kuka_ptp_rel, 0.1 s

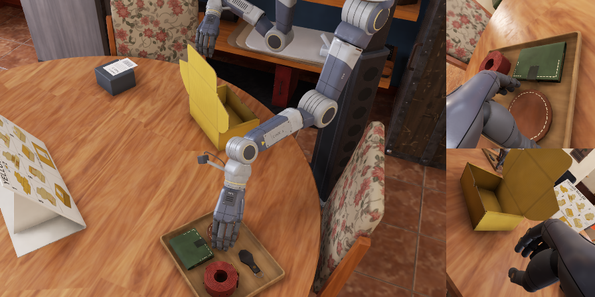R joints 43 8 9 100 54 -114 -86, 353 -300 137, 15 21 -97, 55 80 25, 26, tips 15 26 124, 21 67 125, 4 67 125, -13 68 122, -27 70 110. L joints 20 30 -1 56 -24 -56 43, 573 434 25, 1 1 -100, -60 -80 -1, 96, tips 15 12 123, 21 -106 124, 4 -106 125, -13 -107 121, -28 -105 102. Torso joints 660. Base. Camera 856 1138 1038, -27 -68 -68, -94 35 2

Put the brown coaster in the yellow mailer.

R: GRIP(26.5)
L: PTP_REL {A1 0.01, A2 0.02, A3 0.00, A4 -0.26, A5 -0.06, A6 0.22, A7 0.11}
